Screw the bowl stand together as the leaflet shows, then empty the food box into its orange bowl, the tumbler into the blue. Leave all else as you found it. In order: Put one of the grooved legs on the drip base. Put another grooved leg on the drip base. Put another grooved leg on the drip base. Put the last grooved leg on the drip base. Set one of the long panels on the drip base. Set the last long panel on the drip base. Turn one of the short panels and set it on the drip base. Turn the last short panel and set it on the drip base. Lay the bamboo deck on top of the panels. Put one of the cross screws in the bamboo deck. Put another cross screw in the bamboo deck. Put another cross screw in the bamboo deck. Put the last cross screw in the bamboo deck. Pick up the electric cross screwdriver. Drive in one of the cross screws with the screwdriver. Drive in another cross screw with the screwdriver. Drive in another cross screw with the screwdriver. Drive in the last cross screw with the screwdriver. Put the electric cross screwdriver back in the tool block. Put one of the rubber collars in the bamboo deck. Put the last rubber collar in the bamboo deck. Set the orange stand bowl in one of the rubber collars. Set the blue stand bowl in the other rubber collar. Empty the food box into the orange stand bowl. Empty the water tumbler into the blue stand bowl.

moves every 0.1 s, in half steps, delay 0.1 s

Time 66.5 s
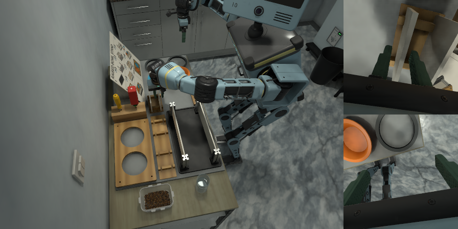C554 R513699552499600498489502599110e556668613 L478738462501600500401501483030e534668409

L500500500500500500469
hold
hold
hold
hold
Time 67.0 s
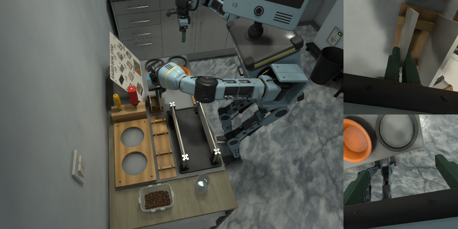C554 R513699552499600498489502599110e556668613 L478738462500600500401501483005e534668409

hold
L500496500
L500478500e503480501
L500456500
L502428499
L505408496
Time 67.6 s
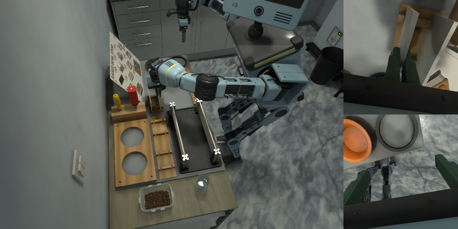C554 R513699552499600498489502599110e556668613 L479729461500600500401500483005e535663409

L510400481500508500500
L521410463499518498500e520448461
L532434440499526498500e528454435
L541460424500534500500
L543480419500536500500
